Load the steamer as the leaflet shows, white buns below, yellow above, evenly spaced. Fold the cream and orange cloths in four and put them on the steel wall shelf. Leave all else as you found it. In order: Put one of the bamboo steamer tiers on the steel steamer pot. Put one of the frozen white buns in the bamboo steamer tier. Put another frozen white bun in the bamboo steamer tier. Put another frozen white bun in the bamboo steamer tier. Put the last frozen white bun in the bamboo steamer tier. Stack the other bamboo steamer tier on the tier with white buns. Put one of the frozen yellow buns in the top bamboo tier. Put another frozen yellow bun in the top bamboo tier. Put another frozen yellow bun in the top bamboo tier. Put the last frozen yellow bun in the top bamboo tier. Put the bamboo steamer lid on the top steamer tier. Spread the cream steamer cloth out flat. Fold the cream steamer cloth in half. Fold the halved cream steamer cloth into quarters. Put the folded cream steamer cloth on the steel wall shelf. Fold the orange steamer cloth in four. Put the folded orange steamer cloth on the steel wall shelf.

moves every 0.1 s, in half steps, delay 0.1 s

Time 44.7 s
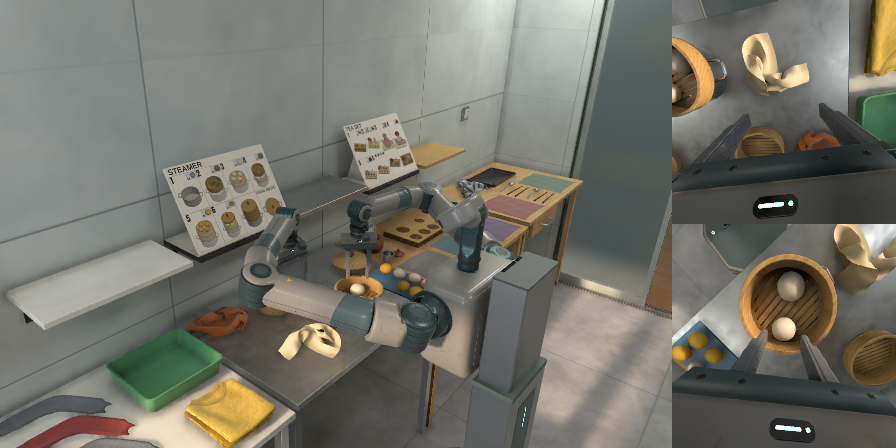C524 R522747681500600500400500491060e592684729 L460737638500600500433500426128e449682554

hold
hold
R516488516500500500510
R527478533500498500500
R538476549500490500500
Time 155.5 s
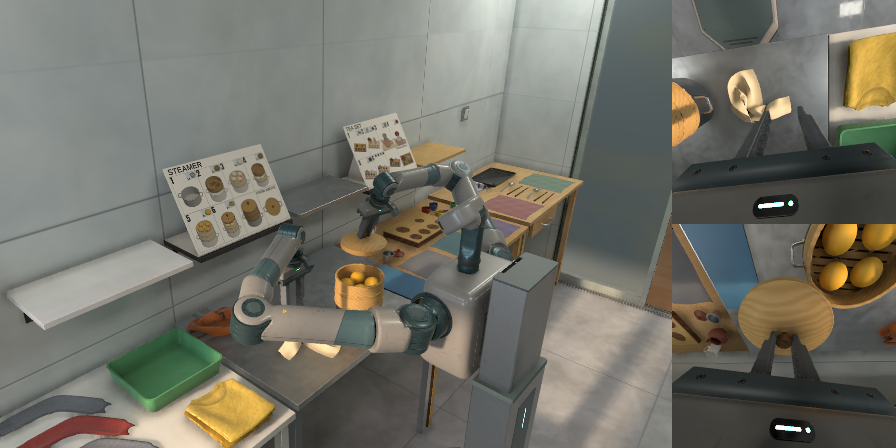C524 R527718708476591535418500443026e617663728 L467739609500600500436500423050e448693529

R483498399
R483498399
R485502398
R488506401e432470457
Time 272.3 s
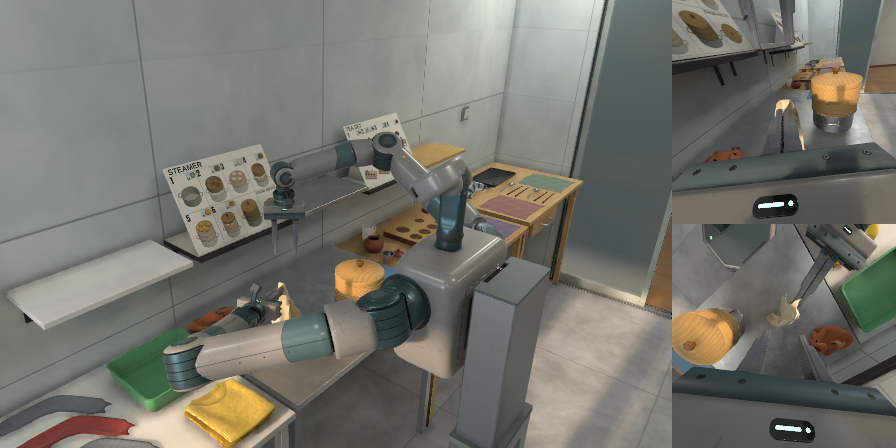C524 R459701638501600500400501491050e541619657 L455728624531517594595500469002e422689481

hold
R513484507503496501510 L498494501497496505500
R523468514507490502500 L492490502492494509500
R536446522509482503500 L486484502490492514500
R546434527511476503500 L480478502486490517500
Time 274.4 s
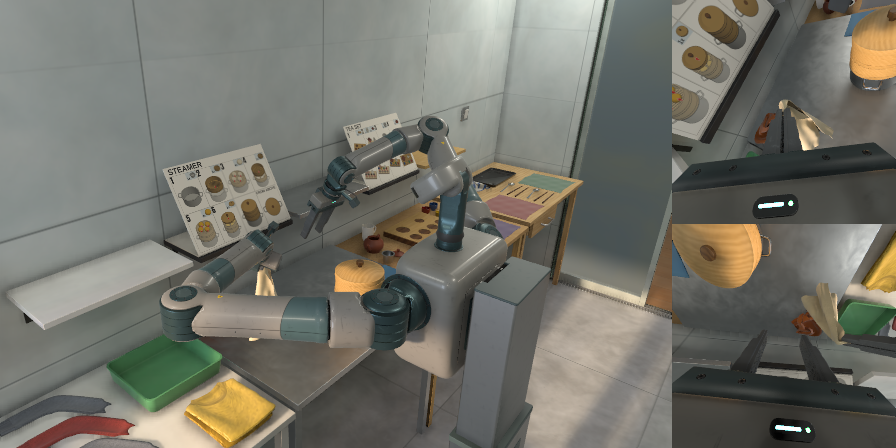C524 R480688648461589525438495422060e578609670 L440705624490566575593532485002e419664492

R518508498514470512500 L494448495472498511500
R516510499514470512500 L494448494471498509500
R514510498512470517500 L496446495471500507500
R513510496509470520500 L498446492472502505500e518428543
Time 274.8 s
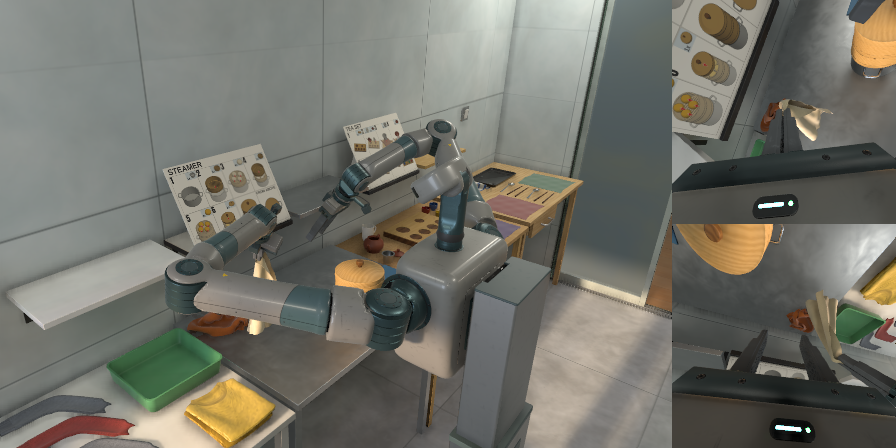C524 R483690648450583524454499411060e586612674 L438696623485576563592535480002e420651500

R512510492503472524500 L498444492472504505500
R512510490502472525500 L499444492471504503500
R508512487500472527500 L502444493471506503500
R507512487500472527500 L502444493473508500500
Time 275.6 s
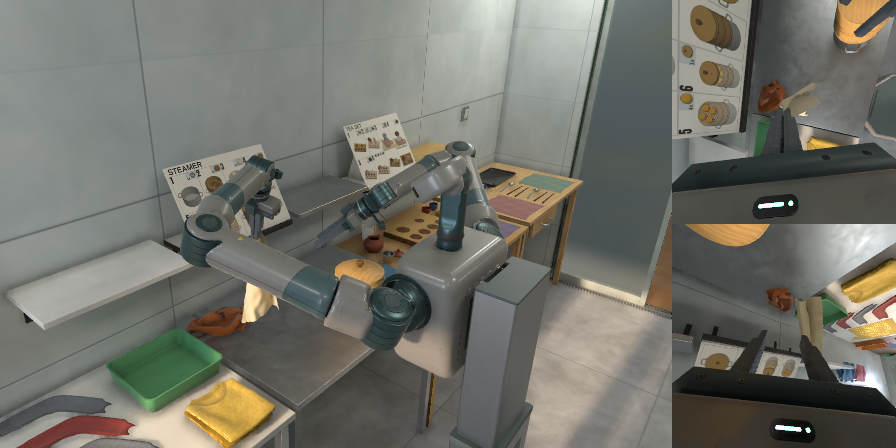C524 R485695646422563505488493401060e607632685 L438677621487593535589527462002e428630514

R505516482500472525500 L501446491475514495500
R505516482500472525500 L501446491475514495500
R505516482502472527500 L503446491477514495500
R507516481500472527500 L503446491477516495500
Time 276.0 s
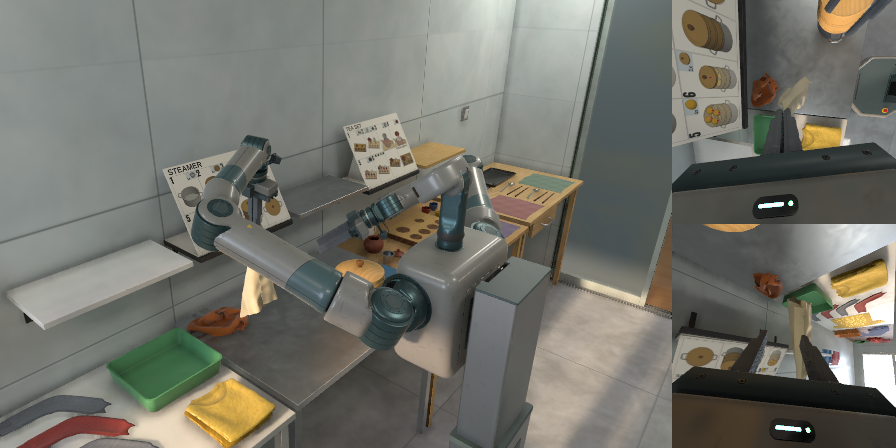C524 R486698642413548490508493401060e618648688 L438667620492598520585517451002e434623524

R509516481500472527500 L503448491477516495500
R509516481500474527500 L503450491477516495500
R509514481502476525500 L503454491480516496500e540466548
R507514483501478523500 L501458491484514495500e542460539
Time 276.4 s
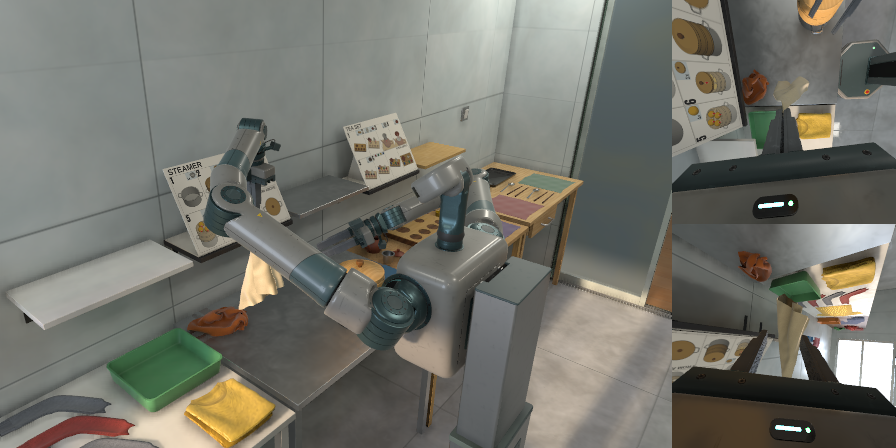C524 R487701640409536477523496403060e624657688 L438659619497600509581508442002e438619531

R506510486502482518500 L501466489486512496500e537464532
R505508488500486513500 L501474491491508497500e532474528
R503502491501492508500 L501484491494506500500
hold
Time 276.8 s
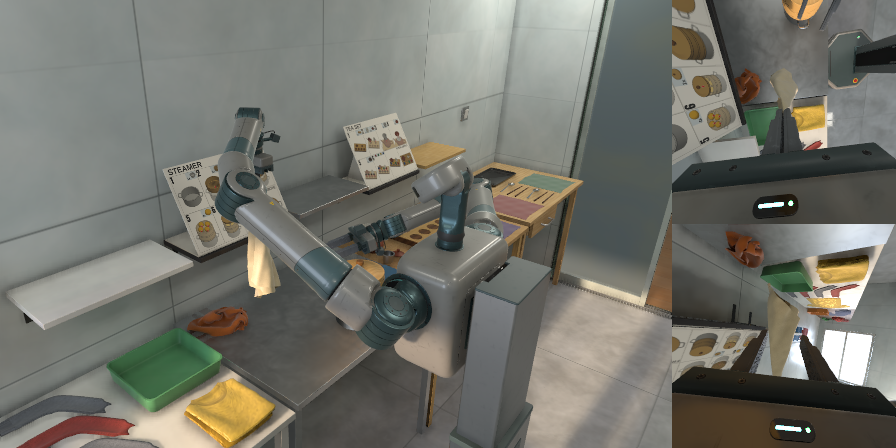C524 R488703638409527468533499406060e627666688 L438654618500600501577501436002e444613536

hold
L499498496
hold
hold
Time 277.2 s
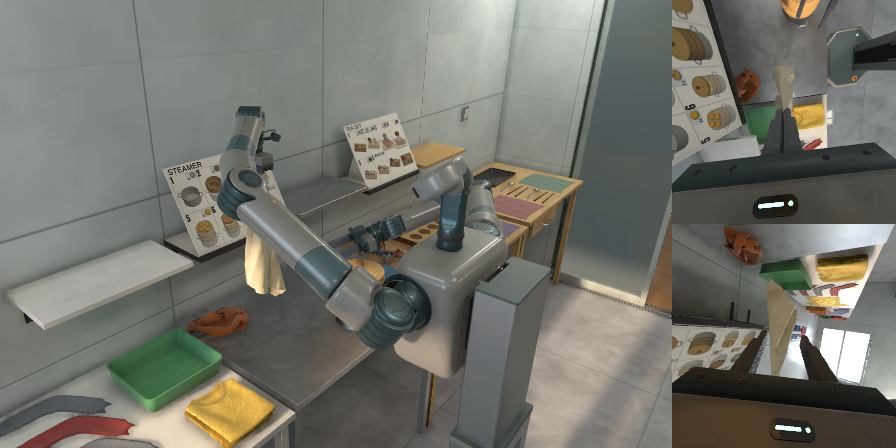C524 R488703638409525467534500406060e628667688 L438653618499600500576501435002e446612536

hold
R499498496 L500498494
R496500495 L498498492
hold
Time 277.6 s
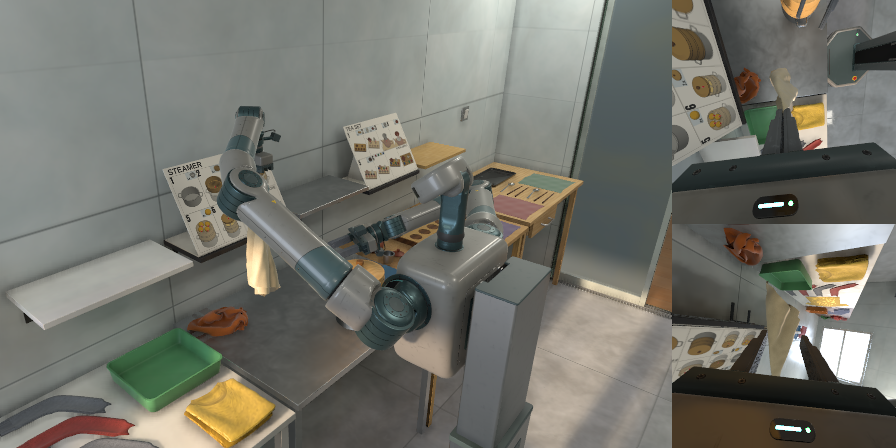C524 R488703638409525467534500406060e628667688 L438653618499600500576501435002e446612537

hold
hold
hold
hold
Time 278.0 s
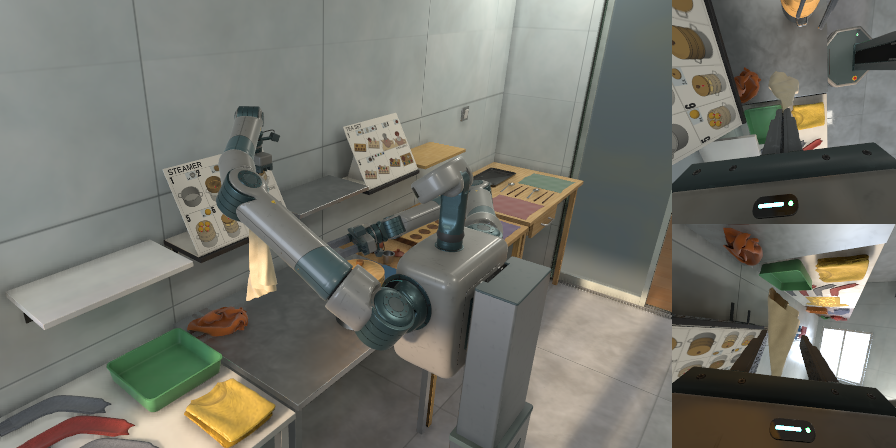C524 R488704638409525467534500406060e627668688 L438653617499600500576501436002e445612536

hold
hold
hold
hold
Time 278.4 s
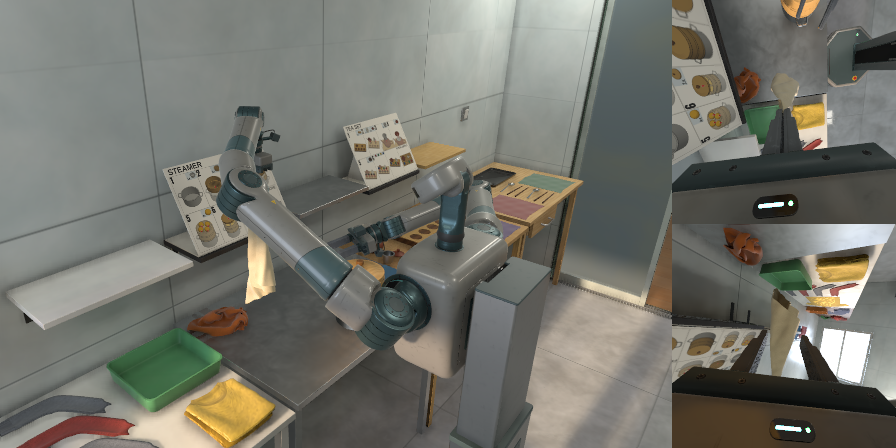C524 R488704638409525467534500406060e627668688 L438653617499600500576501436002e446612536

hold
hold
hold
hold
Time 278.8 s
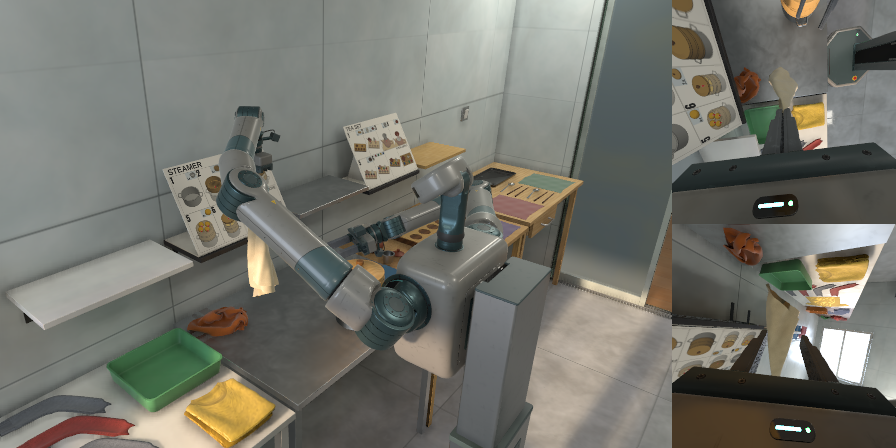C524 R488704638409525467534500406060e627668688 L438653617499600500576501436002e446612536

hold
hold
hold
hold
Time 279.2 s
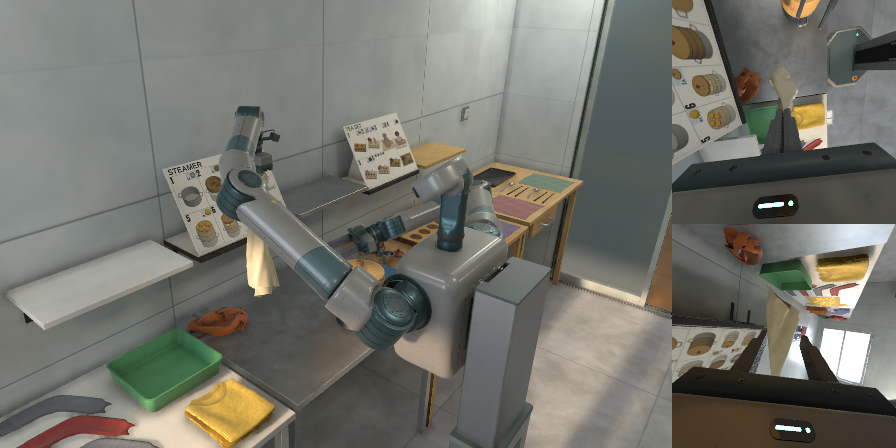C524 R488704638409525467534500406060e627668688 L438653617499600500576501436002e446612536

hold
hold
hold
hold
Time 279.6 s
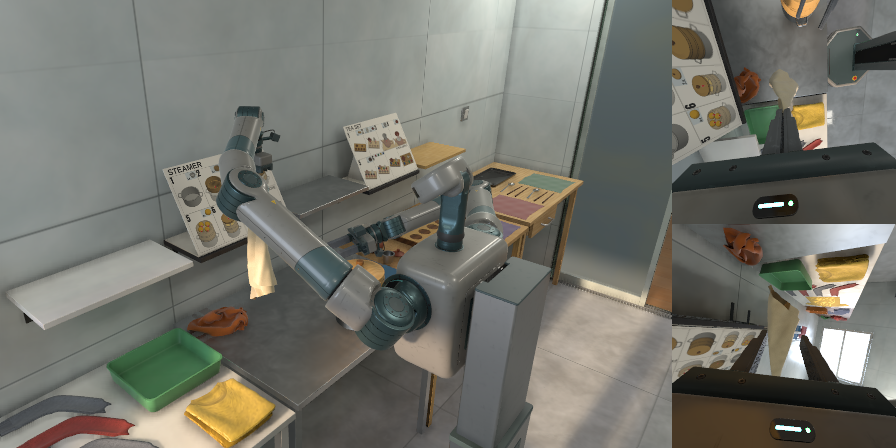C524 R488704638409525467534500406060e627668688 L438653617499600500576501436002e446612536

hold
hold
hold
hold
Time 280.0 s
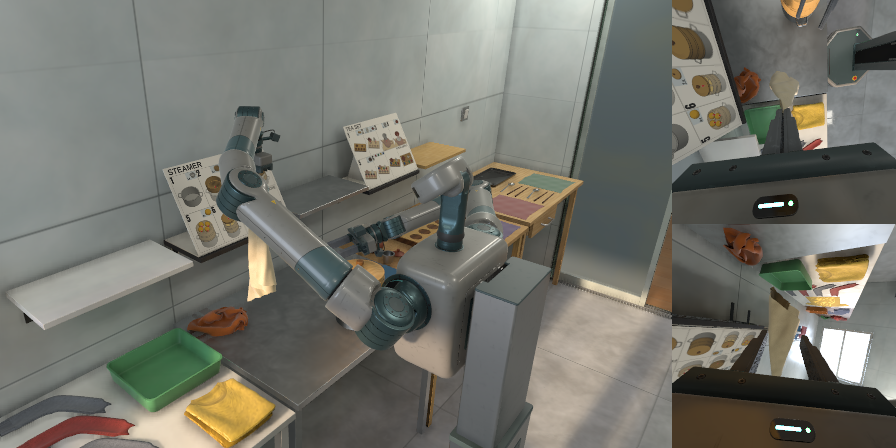C524 R488704638409525467534500406060e627668688 L438653617499600500576501436002e446612536

hold
hold
hold
hold
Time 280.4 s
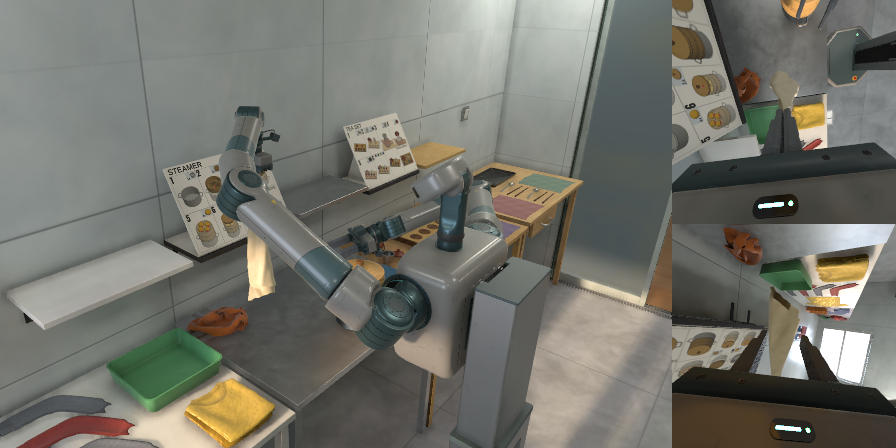C524 R488704638409525467534500406060e627668688 L438653617499600500576501436002e446612536

hold
hold
hold
hold
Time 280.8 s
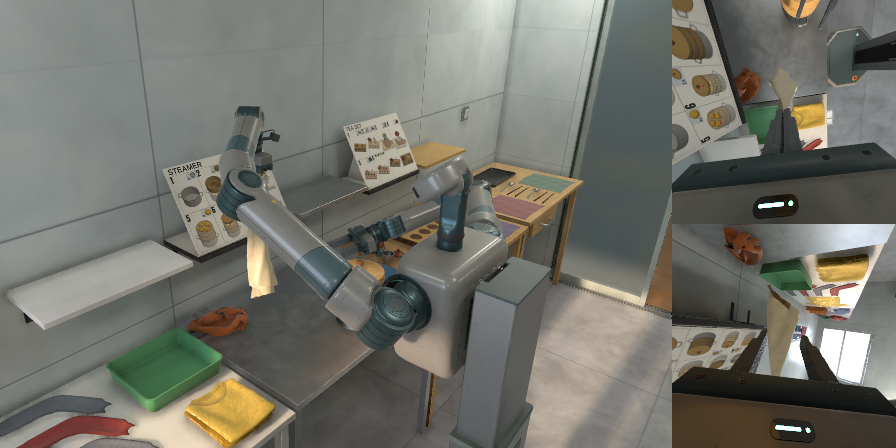C524 R488704638409525467534500406060e627668688 L438653617499600500576501436002e446612536

hold
hold
hold
hold
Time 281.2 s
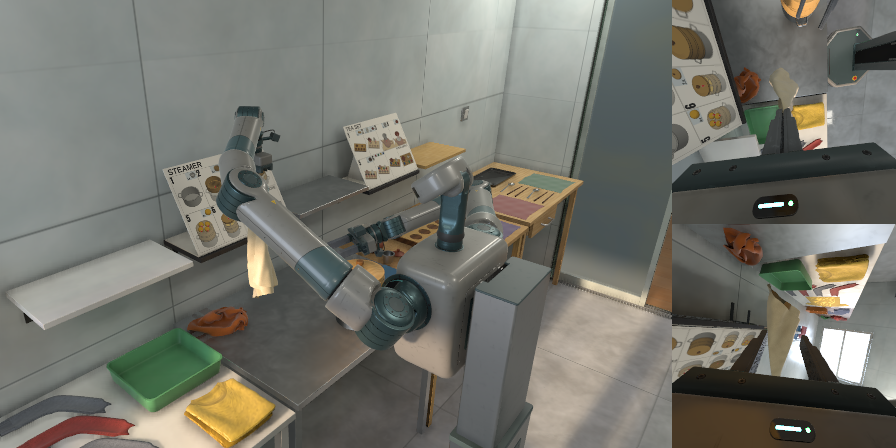C524 R488704638409525467534500406060e627668688 L438653617499600500576501436002e446612536

hold
hold
hold
hold
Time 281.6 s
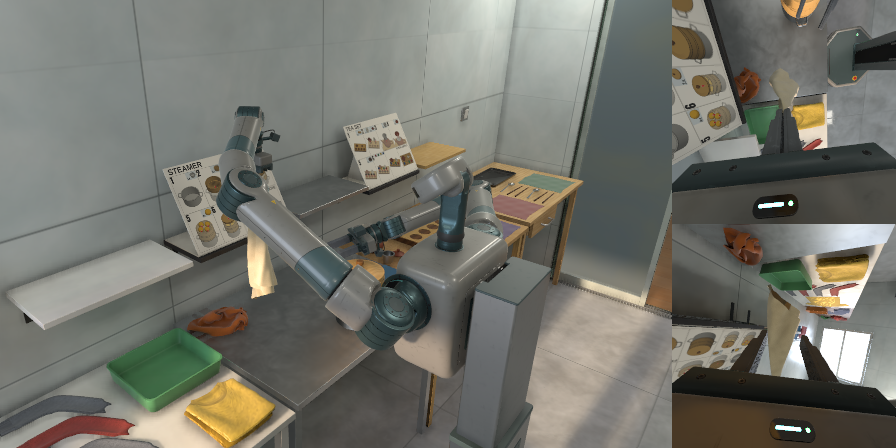C524 R488704638409525467534500406060e627668688 L438653617499600500576501436002e446612536

hold
hold
hold
hold
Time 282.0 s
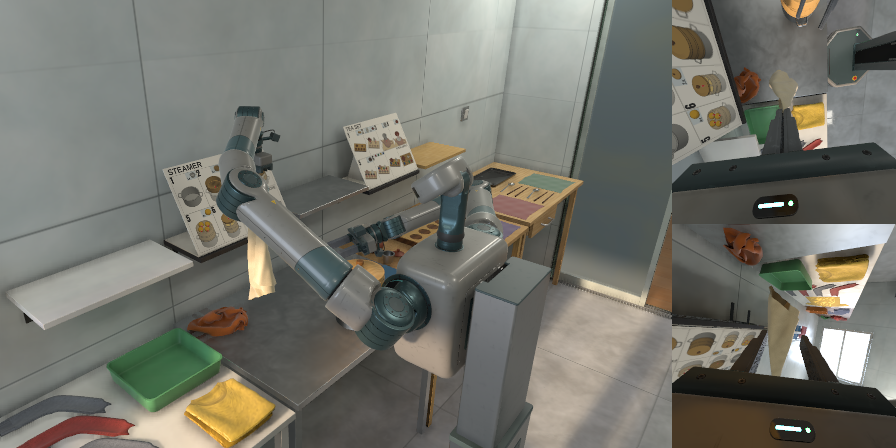C524 R488704638409525467534500406060e627668688 L438653617499600500576501436002e446612536

hold
hold
hold
hold
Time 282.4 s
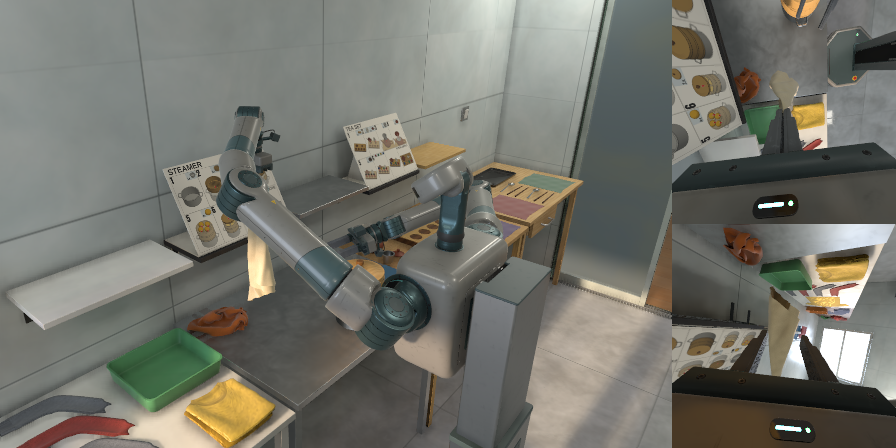C524 R488704638409525467534500406060e627668688 L438653617499600500576501436002e446612536

hold
hold
hold
hold
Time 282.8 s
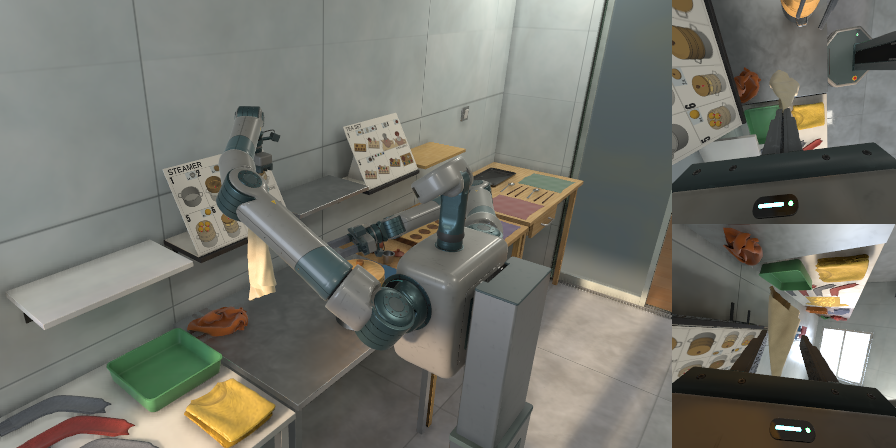C524 R488704638409525467534500406060e627668688 L438653617499600500576501436002e446612536

hold
hold
hold
hold
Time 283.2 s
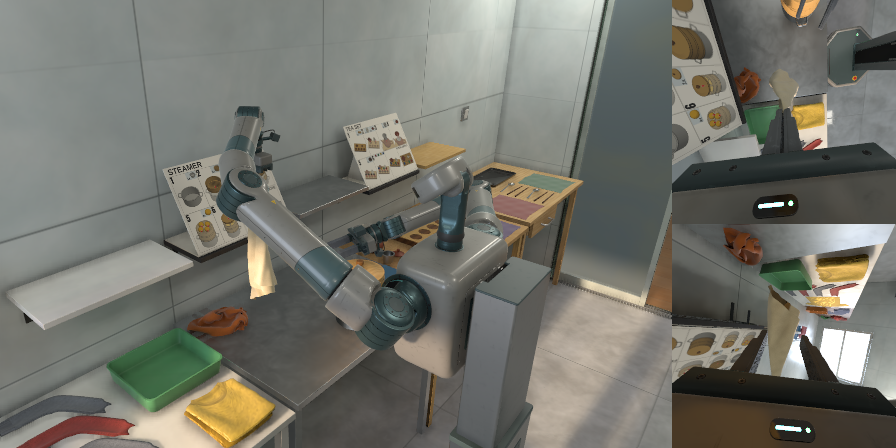C524 R488704638409525467534500406060e627668688 L438653617499600500576501436002e446612536

hold
hold
hold
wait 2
L501498496499494498500
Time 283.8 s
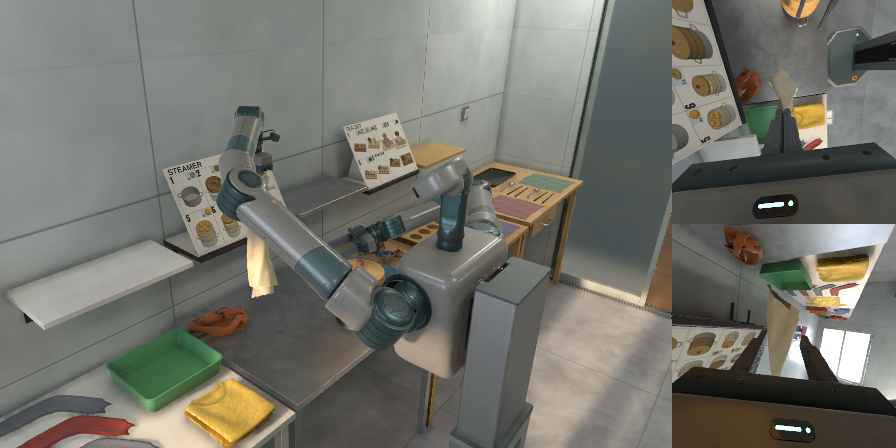C524 R488704638409525467534500406060e627668688 L438653617499600500576501436002e446612536

L501498496499486498500
L501498497500476500500
L503498497500470500500
L503498497500466500500
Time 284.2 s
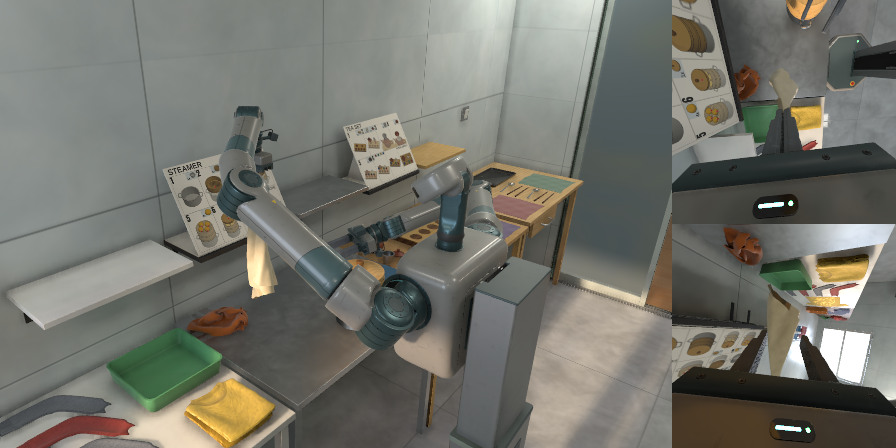C524 R488704638409525467534500406060e627668688 L438653618500600500582500443002e446612537

L503498497502466499500
L501496497502464499500
L501496497502464499500
L501496497500464500500
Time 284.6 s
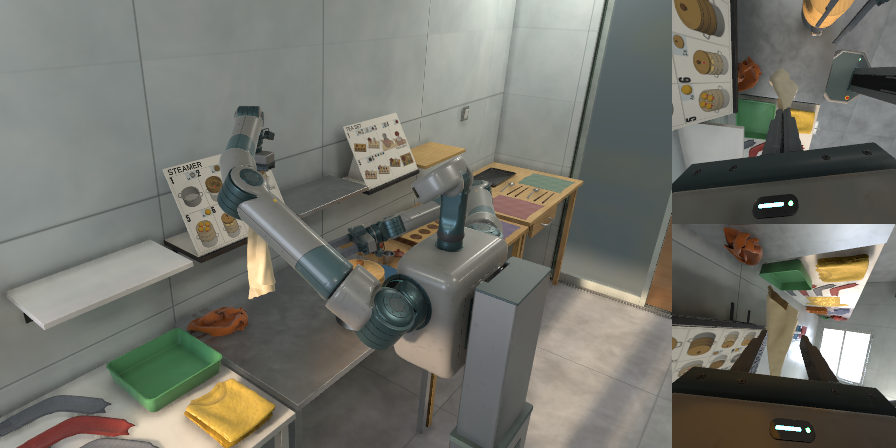C524 R488704638409525467534500406060e627668688 L438653618500600500592500462002e446611536

L503498497500466500500
L503498497500464500500
L503498497500464500500
L501498497500464500500
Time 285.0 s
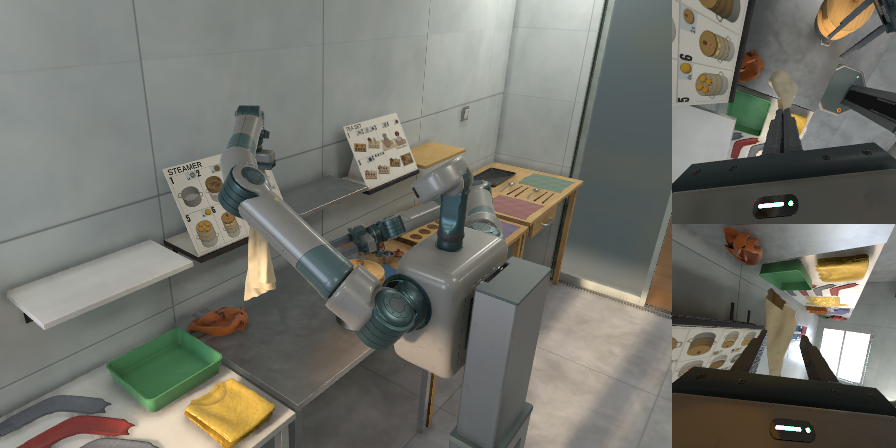C524 R488704638409525467534500406060e627668688 L439653618500600500598500483002e447610536

L501498497500466500500
L501498497500466500500
L503498497500464500500
L503496497502464499500
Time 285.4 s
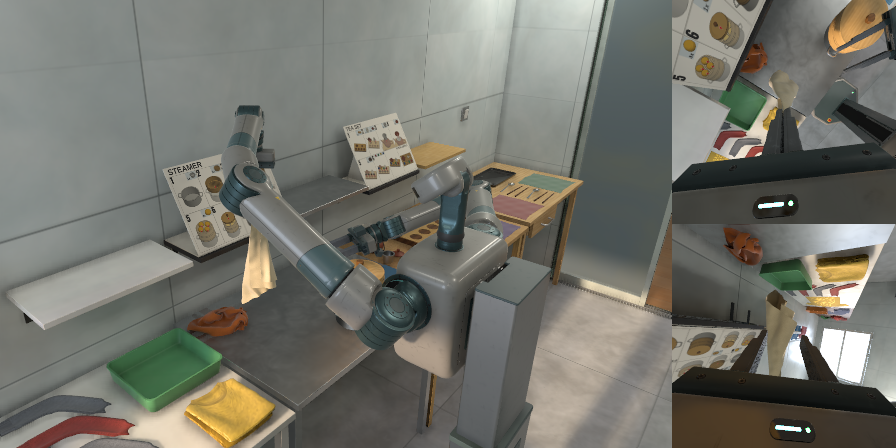C524 R488704638409525467534500406060e627668688 L439653618500600500600500507002e448609537

L503496497503464501500
L501496497502464499500
L501498497500464500500
L501498497500466500500e509492508
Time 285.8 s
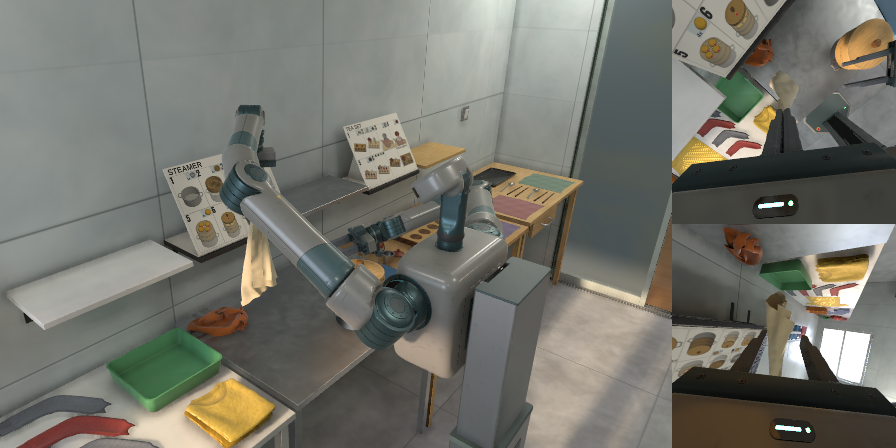C524 R488703638409525467534500406060e627668688 L439652618500600501597500526002e448608536

L502498499500466500500
L503498497500464500500
L503498497500464500500
L503496497500464500500
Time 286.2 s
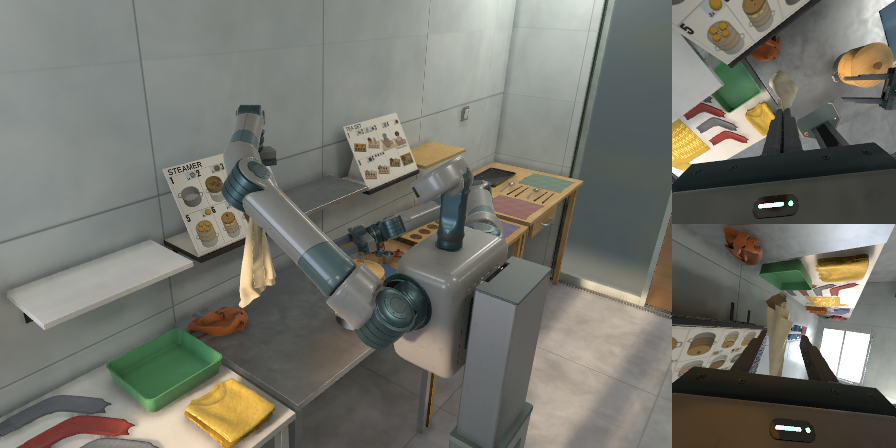C524 R488704638409525467534500406060e627668688 L439653619500600500589500546002e449606536

L501496497500466500500
L501498497500468500500
L501498497502472499500
L501498497502476499500
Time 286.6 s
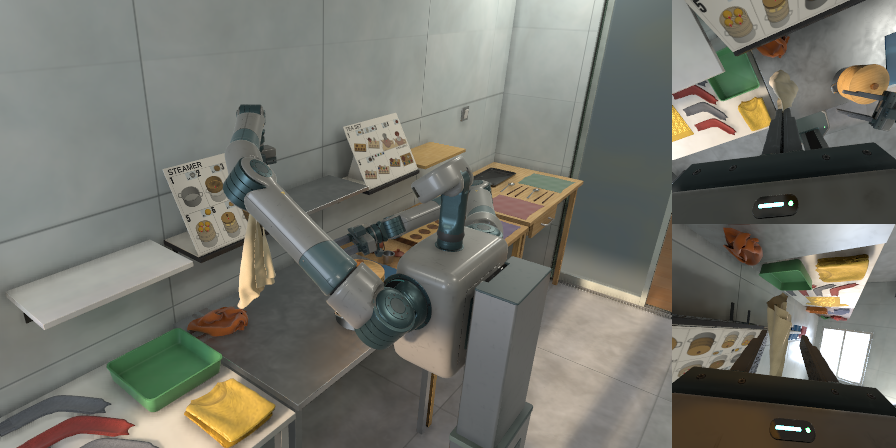C524 R488704638409525467534500406060e627668688 L440652619500600500578500563002e450605536

L501498496500482500500
L501498496500488500500
L501498496
hold
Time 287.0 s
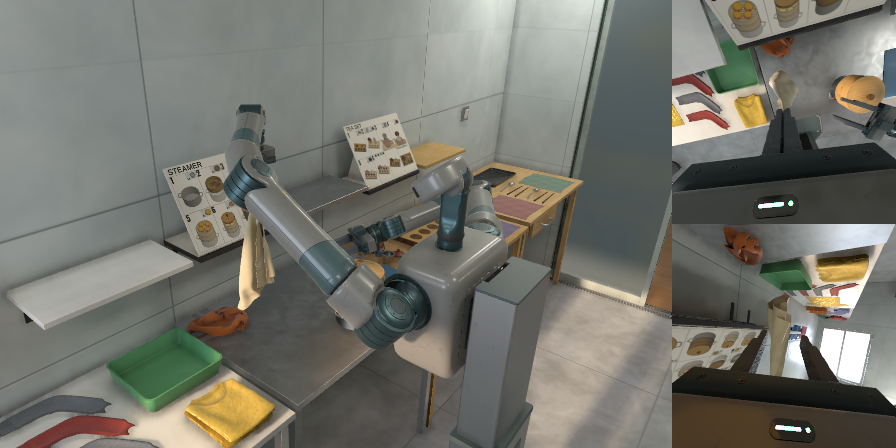C524 R488704638409525467534500406060e627668688 L440652619500600500571500571002e451605536

hold
hold
hold
hold
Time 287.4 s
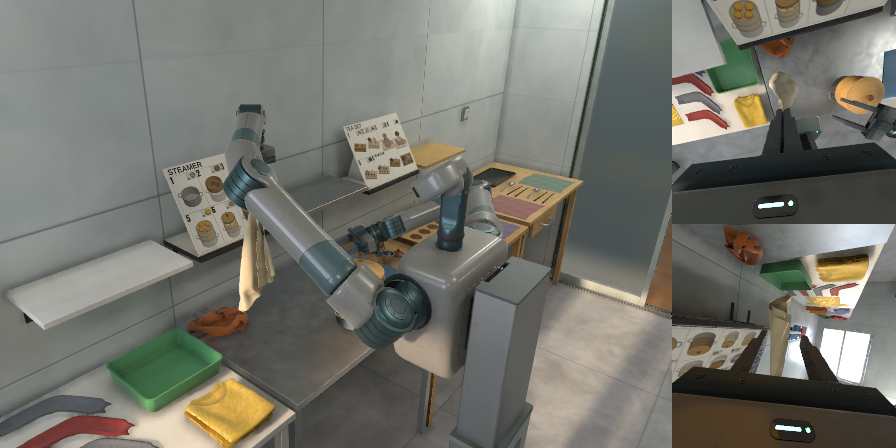C524 R488704638409525467534500406060e627668688 L440652619500600500570500571002e451605536

hold
hold
hold
hold
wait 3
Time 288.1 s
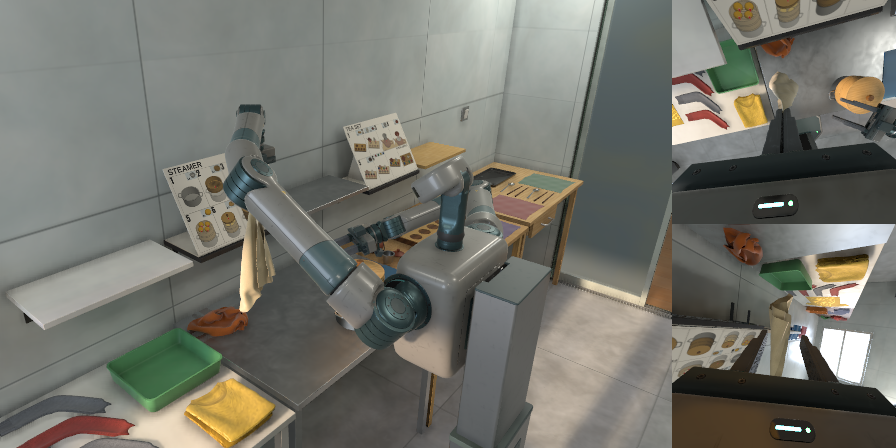C524 R488704638409525467534500406060e627668688 L440652619500600500571500571002e451605536

hold
hold
hold
hold
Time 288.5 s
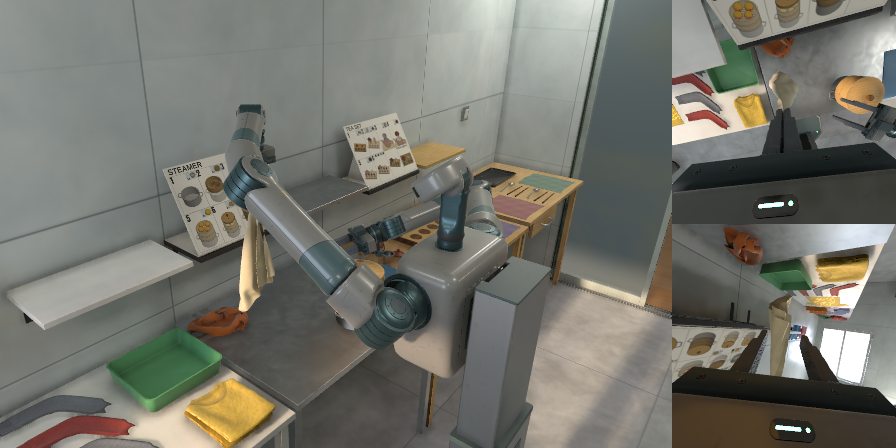C524 R488704638409525467534500406060e627668688 L440652619500600500571500571002e451605536

hold
hold
hold
hold
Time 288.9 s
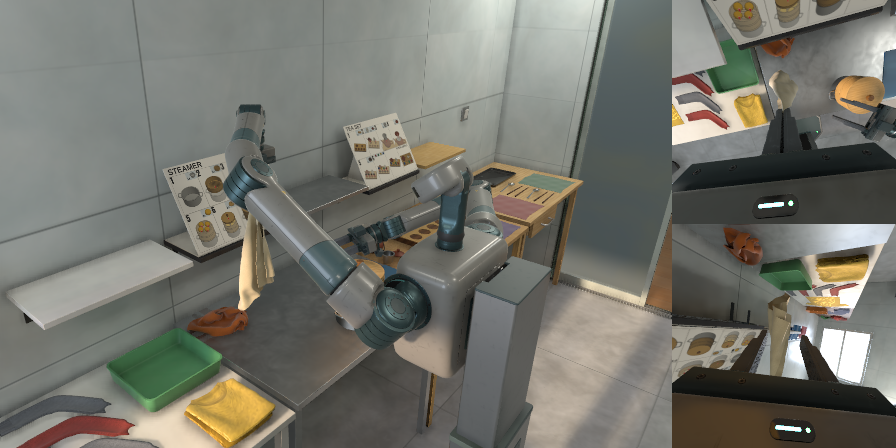C524 R488704638409525467534500406060e627668688 L440652619500600500571500571002e451605536

hold
hold
hold
hold
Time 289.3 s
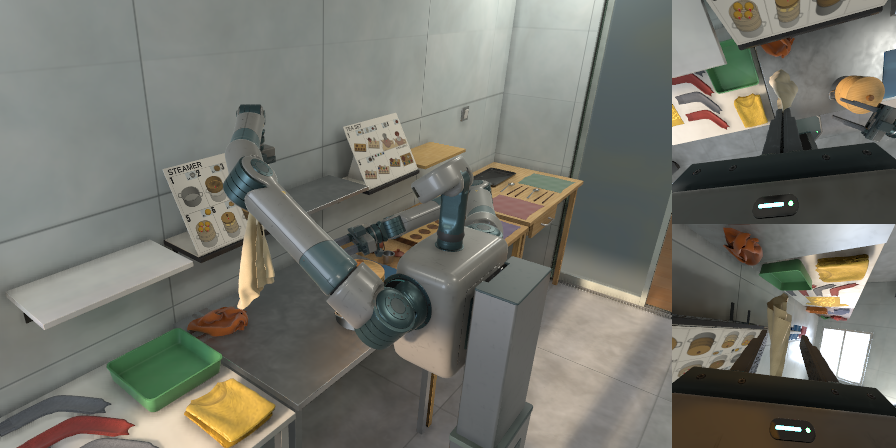C524 R488704638409525467534500406060e627668688 L440652619500600500571500571002e451605536

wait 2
L501498496500508500500
L501496496500518500500
L500496494500530500500
L500496494500538500500
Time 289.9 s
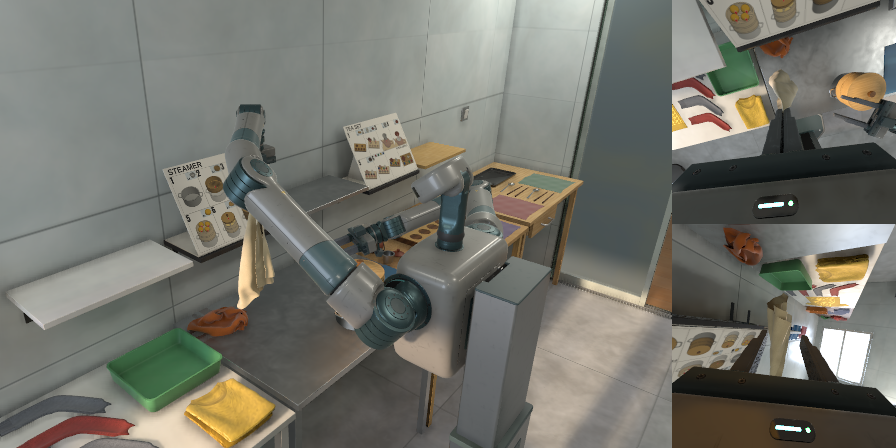C524 R488704638409525467534500406060e627668688 L440652619500600500575500566002e450605536

L500494494500542500500
L500494494500544500500
L500494494500546500500
L502494493500546500500
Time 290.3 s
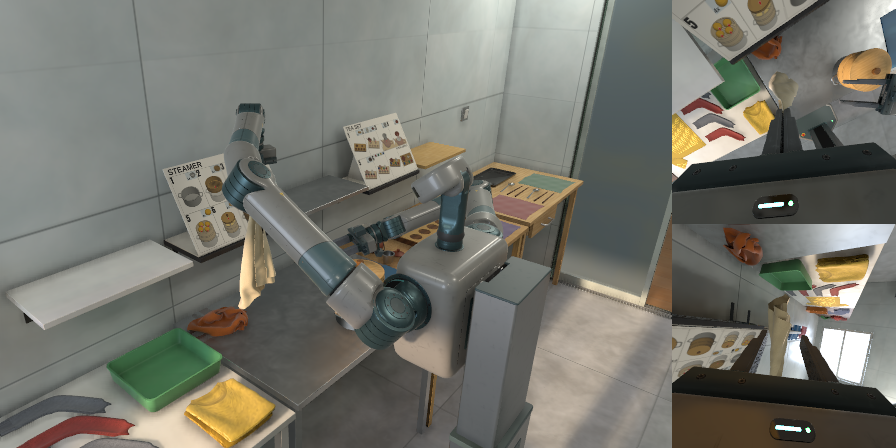C524 R488704638409525467534500406060e627668688 L439651619500600500589500545002e450606537

L502494493502546499500
L500494494502544499500
L499496492500544500500
L499496492500544500500e500504506
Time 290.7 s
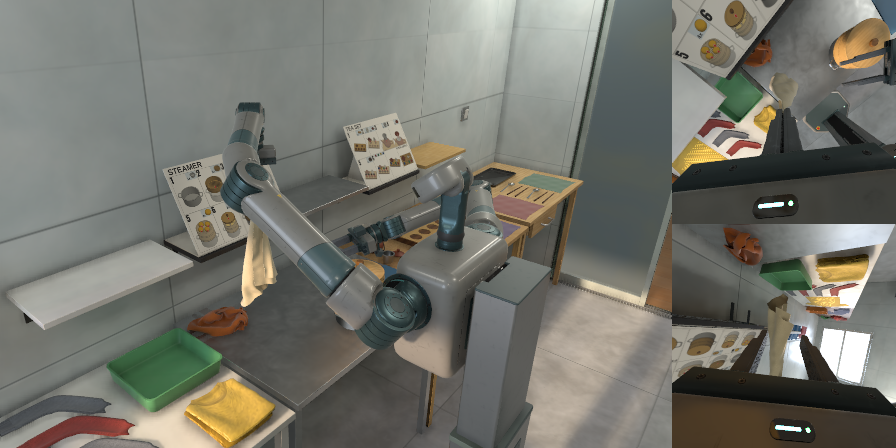C524 R488704638409525467534500406060e627668688 L439651618500600500598500519002e449607536

L500494494500546500500
L500494494500546500500
L502494493500546500500
L500494494501544502500
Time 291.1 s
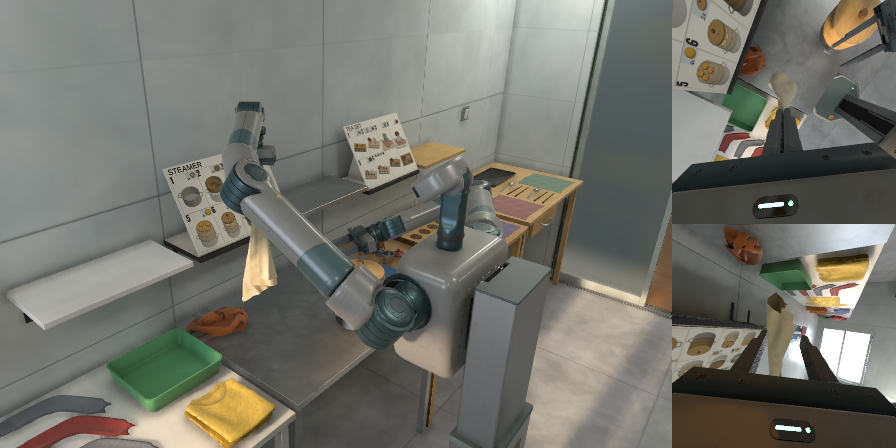C524 R488704638409525467534500406060e627668688 L439650618500600500599499488002e448608536

L500494494501544502500
L500494494500544500500
L500494494500546500500e503500503
L499496492500546500500e507492502
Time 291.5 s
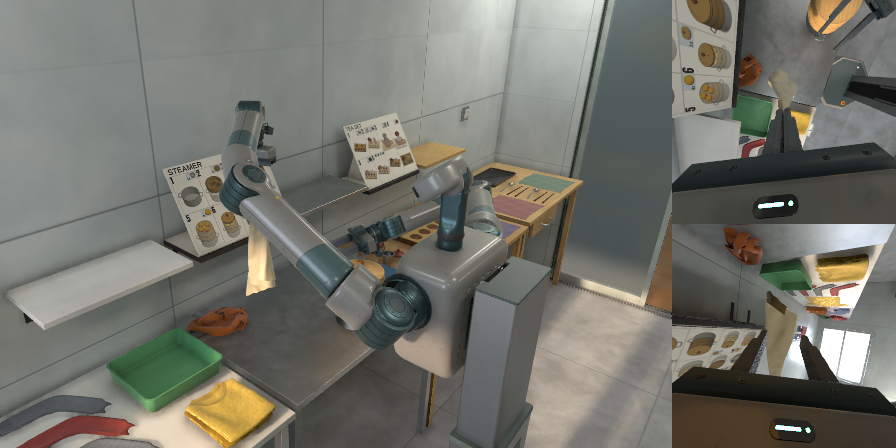C524 R488704638409525467534500406060e627668688 L439649617500600500594500465002e448609536

L500494494500546500500e509492501
L502494493500544500500
L500494494502544499500
L500496494500544500500
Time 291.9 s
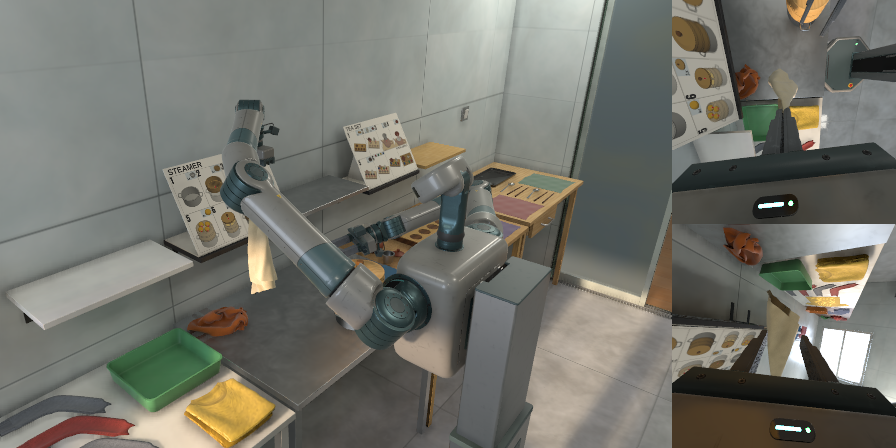C524 R488703638409525467534500406060e627668688 L439648617500600500580500440002e448607536

L499496492500546500500
L500496494500542500500e502502506
L500496494500530500500
hold
